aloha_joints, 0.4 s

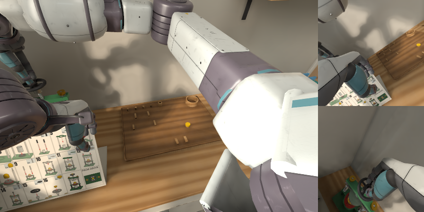R joints 126 38 -90 96 63 -83 72, 842 -134 370, 0 0 -100, 97 -24 0, 16, tips 22 37 154, 34 72 155, 9 74 154. L joints 96 21 -66 132 53 -96 57, 499 -133 295, 0 0 -100, -76 65 0, 36, tips 22 -30 153, 33 -86 155, 9 -86 154. Torso joints 455. Base. Head -52 42. Camera 181 -66 639, 46 -59 -66, -79 -62 0
[1.676, 0.373, -1.151, 2.308, 0.931, -1.675, 0.992, 0.30, 0.022, -0.030, 0.153, 0.033, -0.086, 0.155, 0.009, -0.086, 0.154, 2.193, 0.668, -1.571, 1.670, 1.101, -1.452, 1.255, 0.13, 0.022, 0.037, 0.154, 0.034, 0.072, 0.155, 0.009, 0.074, 0.154, 0.455, 0.000, 0.000, 0.000, -0.907, 0.726]

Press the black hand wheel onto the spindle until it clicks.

[1.676, 0.373, -1.151, 2.308, 0.931, -1.675, 0.992, 0.30, 0.022, -0.030, 0.153, 0.033, -0.086, 0.155, 0.009, -0.086, 0.154, 2.193, 0.668, -1.571, 1.670, 1.101, -1.452, 1.255, 0.00, 0.021, 0.046, 0.153, 0.034, 0.065, 0.155, 0.009, 0.066, 0.155, 0.455, 0.000, 0.000, 0.000, -0.907, 0.726]
